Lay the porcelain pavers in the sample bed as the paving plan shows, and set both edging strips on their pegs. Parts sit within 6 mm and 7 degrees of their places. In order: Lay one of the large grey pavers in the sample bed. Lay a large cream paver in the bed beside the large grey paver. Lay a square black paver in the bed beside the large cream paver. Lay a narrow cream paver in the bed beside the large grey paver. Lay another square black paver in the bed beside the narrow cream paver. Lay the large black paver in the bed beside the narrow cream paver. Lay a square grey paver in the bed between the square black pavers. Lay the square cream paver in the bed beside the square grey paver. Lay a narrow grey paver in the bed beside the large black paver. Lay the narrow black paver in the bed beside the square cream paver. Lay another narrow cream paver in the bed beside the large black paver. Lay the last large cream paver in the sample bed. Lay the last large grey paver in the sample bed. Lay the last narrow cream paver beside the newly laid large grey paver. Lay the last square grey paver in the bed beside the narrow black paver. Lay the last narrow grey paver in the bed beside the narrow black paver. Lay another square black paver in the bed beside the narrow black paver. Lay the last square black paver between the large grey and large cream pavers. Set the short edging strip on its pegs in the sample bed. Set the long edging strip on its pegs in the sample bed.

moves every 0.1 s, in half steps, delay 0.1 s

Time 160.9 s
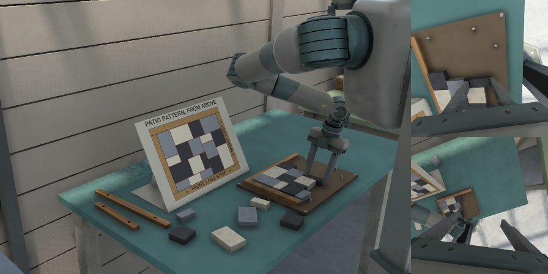C522 R626565640500600500594500534128e709512647 L601674597483598504572516433062e535577599

L486496510
L480498517e480484498
L480498517
L484498512
hold
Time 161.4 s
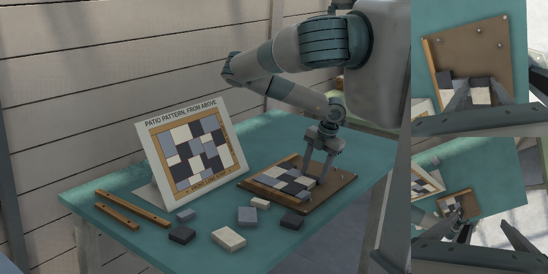C522 R626565640500600500594500534128e709512647 L598674600486598513572519433062e530576597

hold
hold
L502478494501500498500
L502458488499498497500
L487448475497496497500
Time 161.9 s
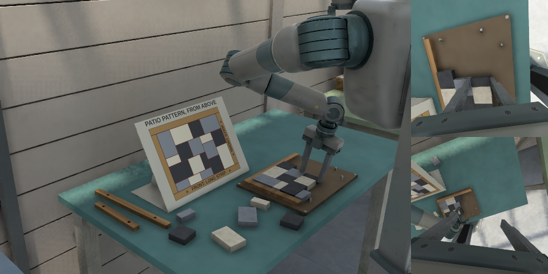C522 R626565640500600500594500534128e709512647 L598672600486598513572519433062e529575597

L465454459495494496511
L434470443495492494500e418478466
L411484430494490492500e395482446
L397494421494490492500e380486429
L392498418492488491500e377488413
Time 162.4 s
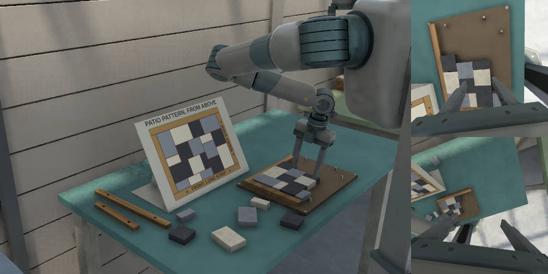C522 R626565640500600500594500534128e709512647 L587665591490599509576514436073e517570593

L392498418492488491500e379480405
L394500418492488491500
L394500418492490491500
L395500421494490492500e383490354
L400502424494490492500e395490347
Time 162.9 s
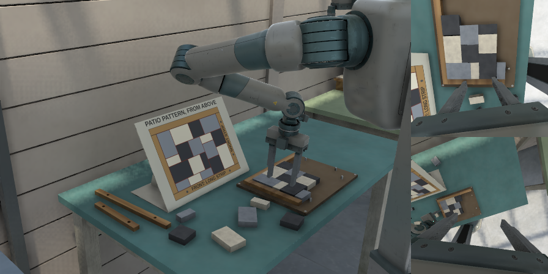C522 R626565640500600500594500534128e709512647 L564665574496600503581505442073e491567572

L412508432494490492500e415498350
L433516447e440506376
L455520463
L477516480500498500500
L492508493
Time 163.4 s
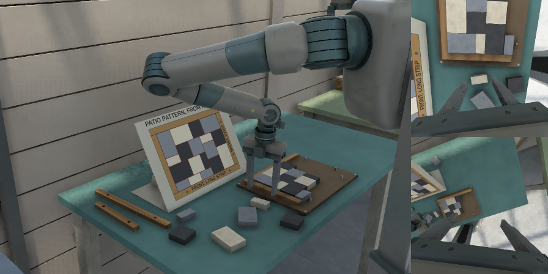C522 R626565639500600500594500534128e709512647 L548668562500600500584500446073e473567543

hold
hold
hold
hold
hold
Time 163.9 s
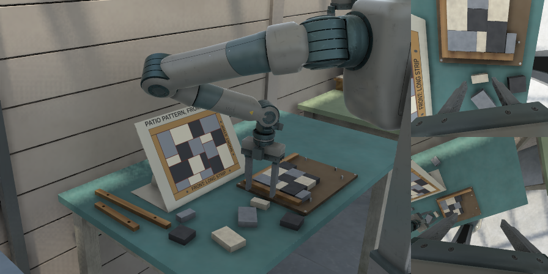C522 R626565640500600500594500534128e709512647 L548669562500600500585500447073e473568541

hold
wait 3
L504498501
hold
hold
hold
